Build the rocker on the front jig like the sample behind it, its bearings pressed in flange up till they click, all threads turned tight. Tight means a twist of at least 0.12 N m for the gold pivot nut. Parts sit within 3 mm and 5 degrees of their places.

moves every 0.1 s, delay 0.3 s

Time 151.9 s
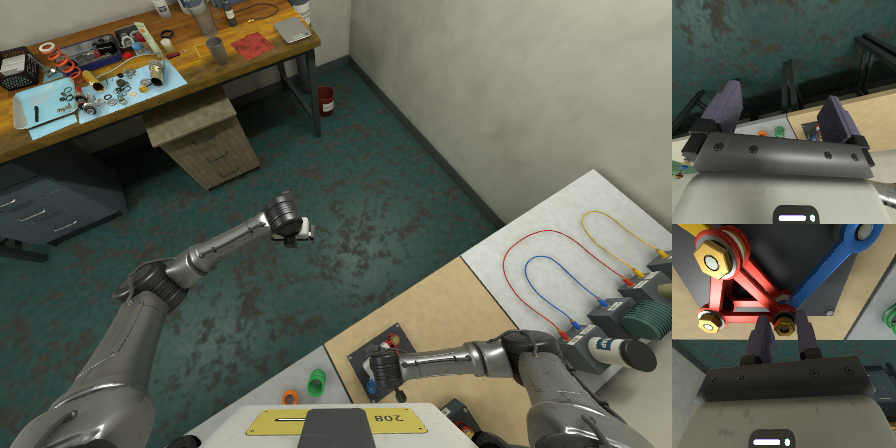C568 R532716218500600500433500426029e608644227 L468669305500600500600500501094e398630262

R500500500500487500500
hold
hold
hold
R500500500500500500492
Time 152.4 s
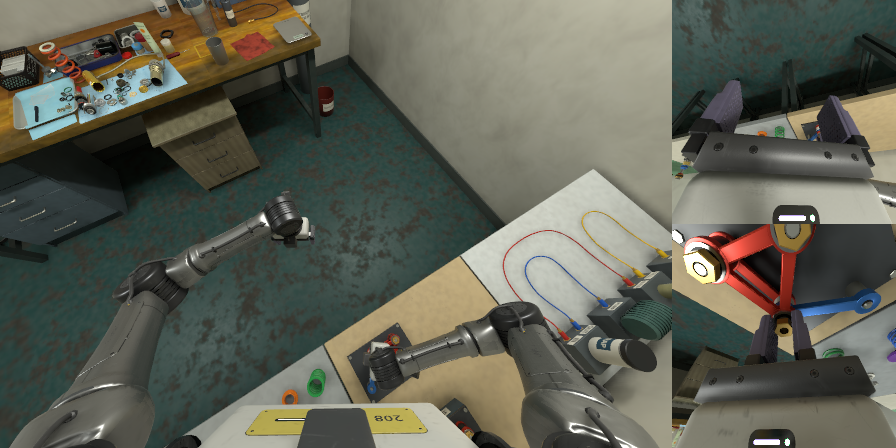C568 R532716218500600500491500400021e604641242 L468669305500600500600500501094e398630262

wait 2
R499500500500524500500
R499500500500549500500
R499500500500560500500e513507458
R499500501500560500500
R500500501500560500500
R500500501500559500500
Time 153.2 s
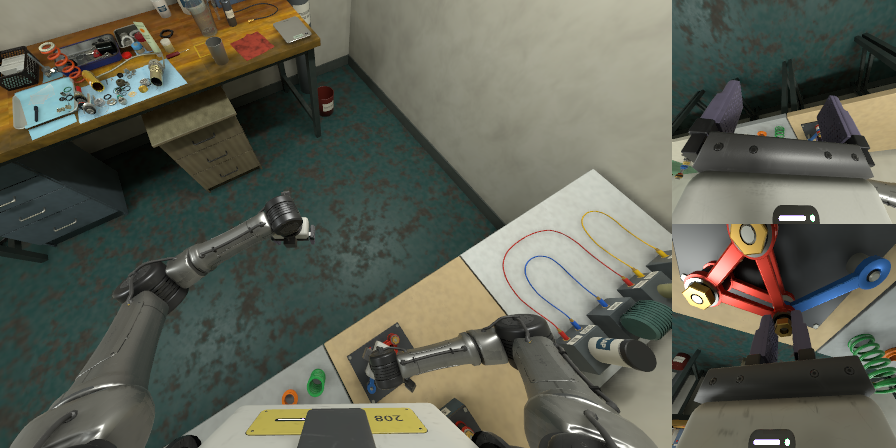C568 R531716218500600500449500414020e606643236 L468669305500600500600500501094e398630262

R500500501500559500500
R500500501500560500500
R500500501500560500500
R501500501500560500500
R501500501500560500500
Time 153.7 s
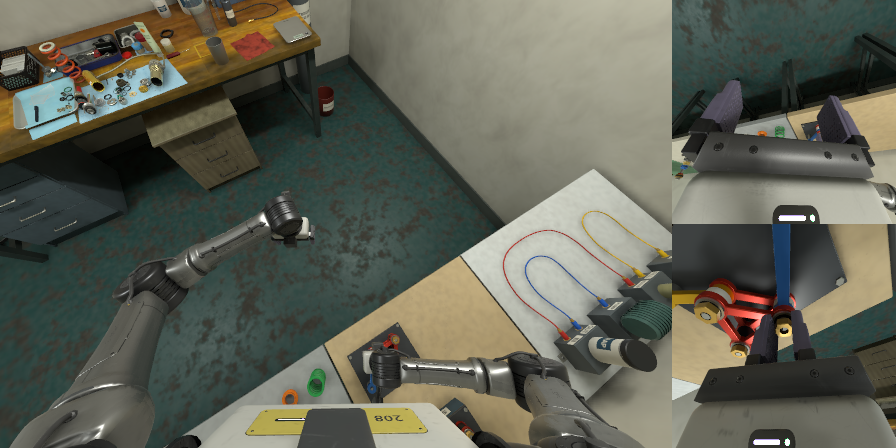C568 R531716217500600500400500506020e609646215 L468669305500600500600500501094e398630262

R501500501500559500500
R501500501500559500500
R502500501500560500500e484500456
R502500501500560500500
R502500501500559500500
